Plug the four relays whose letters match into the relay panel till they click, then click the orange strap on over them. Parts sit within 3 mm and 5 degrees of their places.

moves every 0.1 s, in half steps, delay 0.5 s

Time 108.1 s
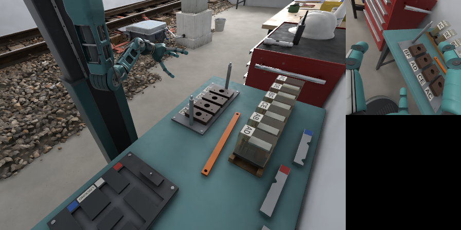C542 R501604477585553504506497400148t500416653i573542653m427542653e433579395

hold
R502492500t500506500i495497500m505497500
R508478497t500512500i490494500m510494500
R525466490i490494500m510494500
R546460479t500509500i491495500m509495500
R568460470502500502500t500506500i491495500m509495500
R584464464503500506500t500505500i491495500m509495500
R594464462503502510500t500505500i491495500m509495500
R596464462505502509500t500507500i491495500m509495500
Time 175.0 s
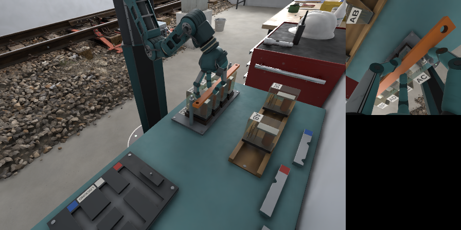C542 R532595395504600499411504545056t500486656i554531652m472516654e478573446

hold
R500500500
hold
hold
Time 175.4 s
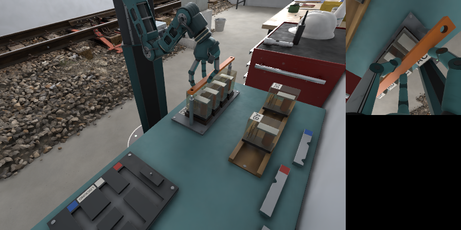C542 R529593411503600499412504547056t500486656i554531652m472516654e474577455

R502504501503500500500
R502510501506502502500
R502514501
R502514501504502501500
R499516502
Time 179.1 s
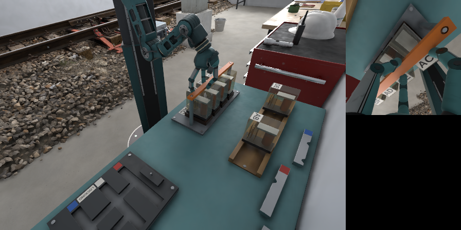C542 R529602412502600503413501549057t500487655i555532651m470518654e471579458

R496538505i494497504
R498542503i492495505
R496546502i489494506
Ri489494506
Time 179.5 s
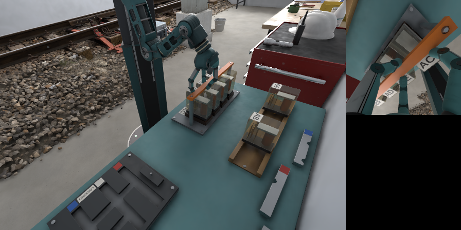C542 R530603412503600502413502549058t500489655i555532650m468518651e471579459

R496544502i487493505
R496530502i485491504
R496514502
R496502502
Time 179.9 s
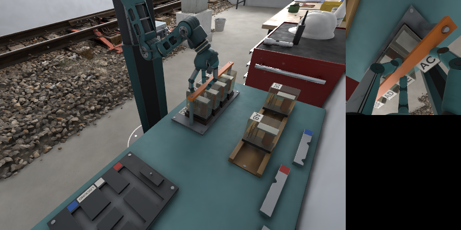C542 R530604412503600499413503549057t500489655i555532651m469518650e470579459

R495494504
R495490504i499500497
R496490502i504502495
Ri508505493
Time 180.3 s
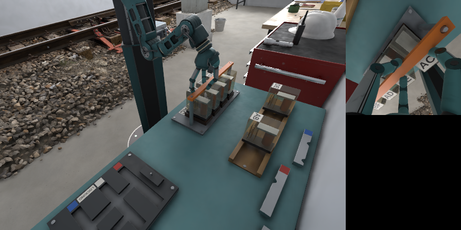C542 R530603412501600499413501549057t500488655i554531654m469518650e471579459

Ri504502494
R496498502i497499496
Ri492496500
hold
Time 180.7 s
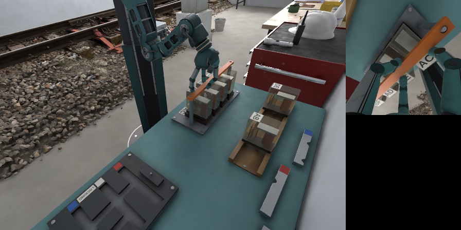C542 R530602412502600502413501549058t500488655i555532654m469518651e471579458

R495506504
R495510504
R495510504
hold
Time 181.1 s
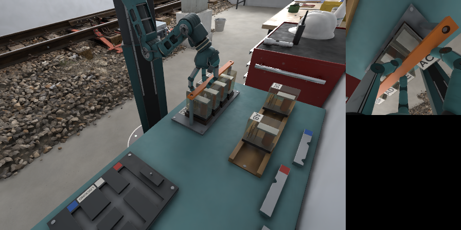C542 R530602412503600503413501549058t500488655i556533648m469518650e471579458

Ri492495505
Ri490494506
R496502502t500509494i501500504m490506500
Rt500486497i509505501m480511500
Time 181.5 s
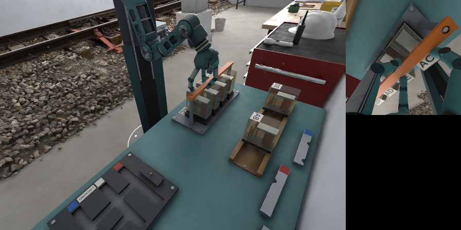C542 R530602412503600503413502549058t500488655i556532649m469518650e471579458

Ri518510496m479512499
Rt500486496i525514491m482510498
R498500499500498500500t500481498i513507496m497502500
Rt500490500i501501500m504498501
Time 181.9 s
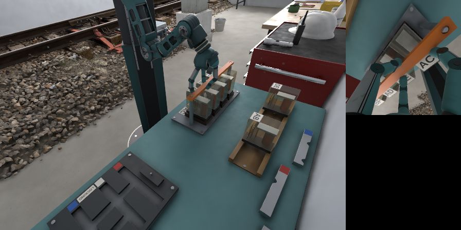C542 R530603412503600502413502549058t500488655i556532653m469518650e470579459

Rt500496502i493496504m507496503
Rt500503502
Rt500504501
Ri498499501
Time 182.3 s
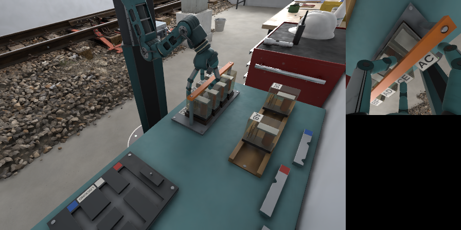C542 R529603413502600503412501548098t500474651i575543649m448530650e470579459

hold
hold
R502484501
R502468504
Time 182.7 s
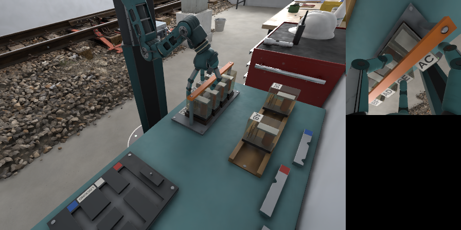C542 R529603412502600503412501548096t500467653i571541652m454527652e471579459

R507462510500496500500
R513470520500492500500
R524478531499484502500
R531488542496474502500
R535496547496468502500
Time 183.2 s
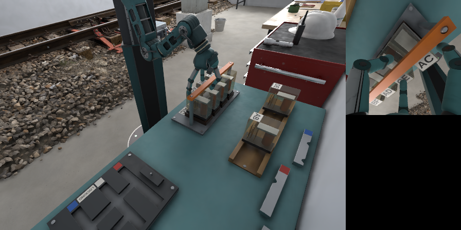C542 R529602413502600503412501548093t500469653i570540652m454526652e471579458

R535500547499468502500
R531502542499472502500
R526502535499476502500
R519504525500484500500
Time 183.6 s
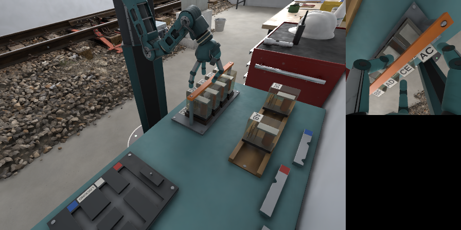C542 R531596415502600502410501544093t500469653i570540652m454526652e474578457

R513504515500490500500
hold
hold
hold
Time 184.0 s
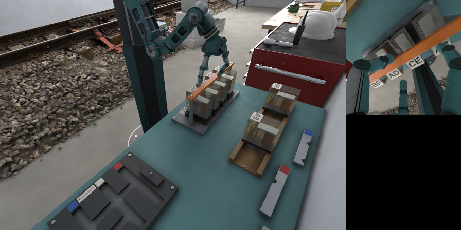C542 R539595425500600500402500522093t500469653i570540652m454526652e477577459

Rt500519501i487492502m519489500
Ri473484505m511494505
Rt500520499i473484504m511494504
Ri479488503m512493503
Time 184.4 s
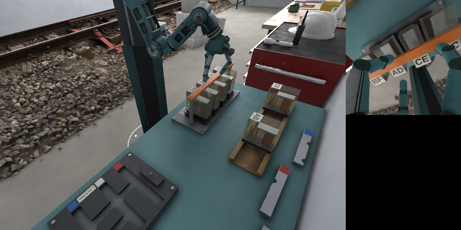C542 R542596429500600500401500514093t500469653i570540652m454526652e479577460

Ri480489501m516491500
Ri481489500m518490498
Ri481489499m519489496
Ri481489497m514492496
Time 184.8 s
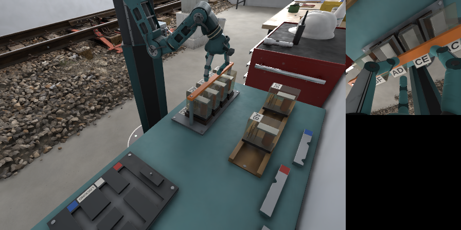C542 R542596429500600500401500514062t500485654i554531656m465520655e479577460

Ri481489496
Ri485491496
hold
hold
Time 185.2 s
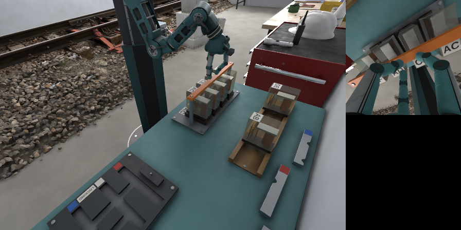C542 R542596429500600500401500514027t500491652i530517657m481511656e479577460

hold
R500506500
R500510500
R499512502
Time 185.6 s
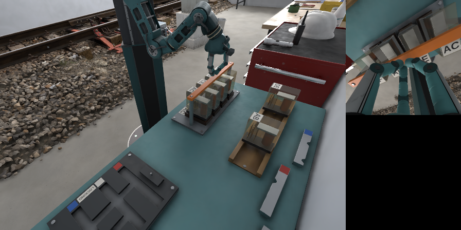C542 R542596429500600500401500514003t500491652i510506653m492505653e479577460

R500512500
R500512500
R498512499
R497512500
